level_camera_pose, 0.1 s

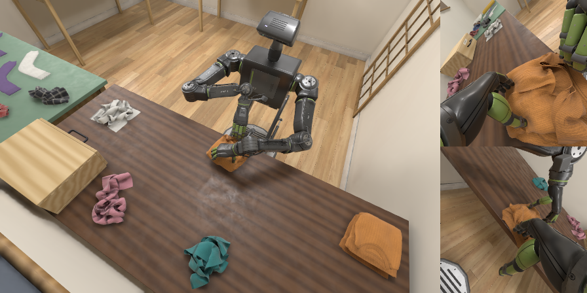R 163 847 690, 0 100 0, -15 0 -99, 92, tips 15 -7 124, 21 99 126, 4 101 125, -13 100 122, -28 100 104. L 65 855 512, -1 100 -1, 91 0 -41, 83, tips 15 3 125, 21 -96 126, 4 -95 125, -12 -90 122, -27 -92 108. Base. Camera 886, 4 83 56, 100 -5 0
R541712423500600500485500401092t500500500i500500500m500500500r500500500l500500500 L516714378499600499591500459083t500500500i500500500m500500500r500500500l500500500 B500500500

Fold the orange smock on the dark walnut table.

R539707422500600501487501401073t500512500i500489500m500488500r500489500l501494502 Lt500499500i500501500
